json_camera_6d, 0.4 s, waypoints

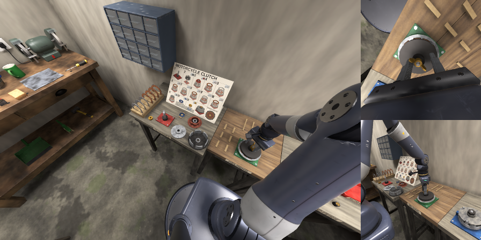R 402 146 681, -1 58 81, -43 -74 52, 48. Base. Camera 715, 0 -58 -81
{"arm": {"position": [0.402, 0.146, 0.681], "rotation": [-0.905, 0.343, -0.251, -0.425, -0.738, 0.524], "gripper": 0.048}, "base": [0.000, 0.000, 0.000]}

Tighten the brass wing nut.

{"arm": {"position": [0.413, 0.150, 0.679], "rotation": [-0.887, 0.374, -0.272, -0.462, -0.723, 0.514], "gripper": 0.047}, "base": [0.000, 0.000, 0.000]}
